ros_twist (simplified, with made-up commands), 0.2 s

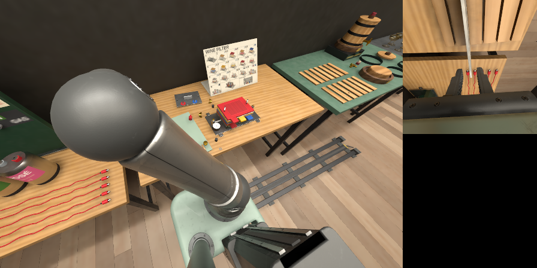R 437 271 157, -2 34 -94, -100 -7 0, 26. Base. Camera -2 121 676, 51 -23 -83, -41 -91 0

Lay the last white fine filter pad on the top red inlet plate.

twist: {linear: {x: -0.003, y: 0.010, z: -0.080}, angular: {x: 0.00, y: 0.00, z: 0.00}}
gripper: {position: 0.026}
cmd_vel: {linear: {x: 0.000, y: 0.000}, angular: {z: 0.00}}
